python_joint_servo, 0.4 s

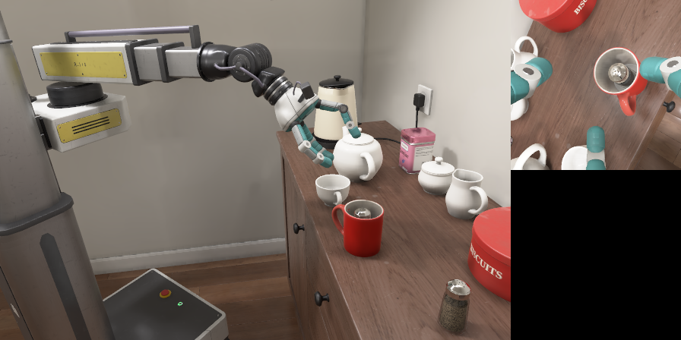R joints 78 64 74 0 -43 158, 203 -743 1060, 14 -72 -68, -50 54 -68, 80, tips 0 -48 147, 42 24 147, -42 24 147. Torso joints 748. Camera -417 -1090 1348, 67 61 -42, 65 -76 -8
arm.servo_j([1.367, 0.064, 0.074, -0.006, -0.751, 2.761])
arm.gripper.move(0.080)
arm.move_thumb(0.000, -0.048, 0.147)
arm.move_index(0.042, 0.024, 0.147)
arm.move_middle(-0.042, 0.024, 0.147)
torso.move(0.748)

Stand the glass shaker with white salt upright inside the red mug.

arm.servo_j([1.367, 0.063, 0.073, -0.004, -0.740, 2.759])
